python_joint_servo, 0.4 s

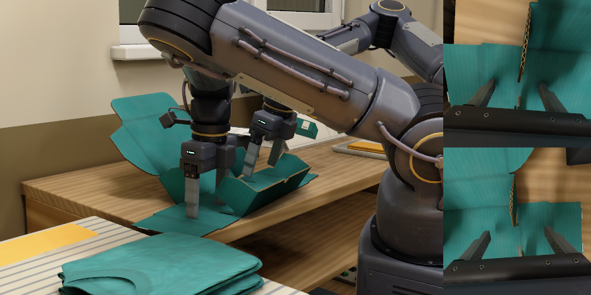R joints 23 55 63 111 -85 71 76, 466 -79 43, 28 1 -96, 4 -100 0, 100. L joints 30 52 58 108 -71 70 64, 448 141 15, 5 0 -100, 3 -100 0, 80. Torso joints 442. Base. Camera -134 952 326, 55 -81 -20, -83 -56 1
right.servo_j([0.409, 0.966, 1.100, 1.940, -1.481, 1.233, 1.324])
right.gripper.move(0.100)
left.servo_j([0.523, 0.914, 1.007, 1.882, -1.236, 1.214, 1.109])
left.gripper.move(0.080)
torso.move(0.442)
base.move(0.000, 0.000, 0.000)

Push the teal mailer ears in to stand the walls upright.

right.servo_j([0.385, 1.026, 1.086, 1.764, -1.405, 1.288, 1.168])
right.gripper.move(0.036)
left.servo_j([0.566, 0.745, 1.063, 2.156, -1.430, 1.071, 1.380])
left.gripper.move(0.040)
